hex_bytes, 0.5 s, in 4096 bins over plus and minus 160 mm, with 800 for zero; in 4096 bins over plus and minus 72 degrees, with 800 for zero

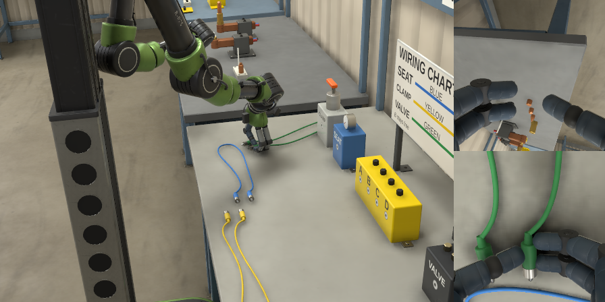R 51 849 1702, 0 100 0, 50 0 -87, 7, tips 0 -12 127, 12 12 130, -12 11 130. L -134 716 1986, 22 84 51, -97 22 5, 23, tips 0 21 129, 12 -19 130, -12 -19 130. Base. Camera 849, -2 45 89, 100 5 0

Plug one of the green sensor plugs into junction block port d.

7F687A6F281B83F7C7FFF8007DA81A80081980D80081A80D7FD800805800800800D00800800800800800800800800800800800800
